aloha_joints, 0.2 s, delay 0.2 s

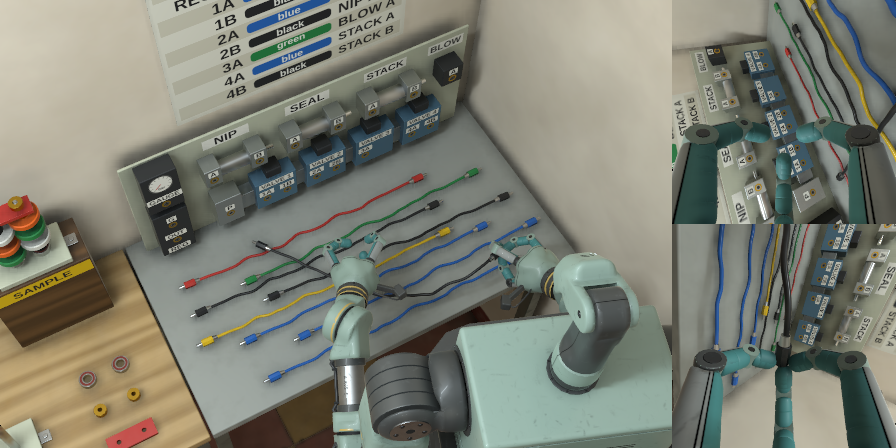R joints -7 7 -16 123 31 -61 25, 463 -69 145, 78 41 -46, 54 -8 84, 8, tips 0 -18 133, 11 8 132, -4 2 128. L joints -8 9 1 118 37 -50 19, 504 207 149, 90 -23 -38, -43 -25 -87, 32, tips 0 23 133, 21 -12 133, -21 -12 133. Torso joints 510. Base. Camera -391 358 1761, 51 -6 -86, -12 -99 -1
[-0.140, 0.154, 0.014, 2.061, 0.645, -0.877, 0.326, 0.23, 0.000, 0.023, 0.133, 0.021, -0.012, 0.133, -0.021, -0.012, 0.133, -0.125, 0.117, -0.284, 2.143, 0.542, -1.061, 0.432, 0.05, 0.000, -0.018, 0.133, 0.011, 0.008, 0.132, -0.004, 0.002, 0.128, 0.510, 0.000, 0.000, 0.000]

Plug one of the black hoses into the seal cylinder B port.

[-0.141, 0.154, 0.014, 2.062, 0.645, -0.877, 0.325, 0.10, 0.000, 0.021, 0.130, 0.014, -0.008, 0.129, -0.014, -0.008, 0.129, 0.179, 0.135, -0.398, 2.036, 0.825, -1.470, 0.514, 0.00, 0.000, -0.006, 0.124, 0.003, -0.005, 0.122, -0.005, 0.002, 0.130, 0.510, 0.000, 0.000, 0.000]
